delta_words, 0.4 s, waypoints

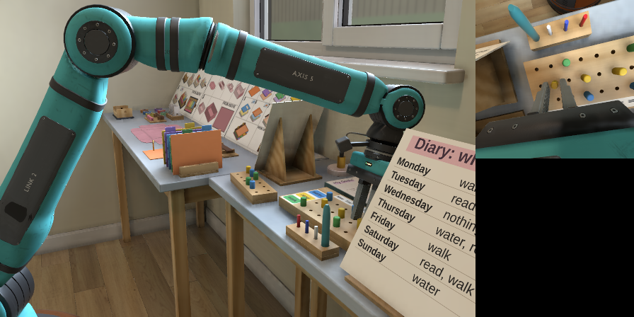R 242 354 780, -25 96 -12, -42 0 91, 21. Camera 404, 0 28 96, 100 2 0

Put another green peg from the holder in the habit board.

R left 20 up 47 away 22 cw 3 tipright 1
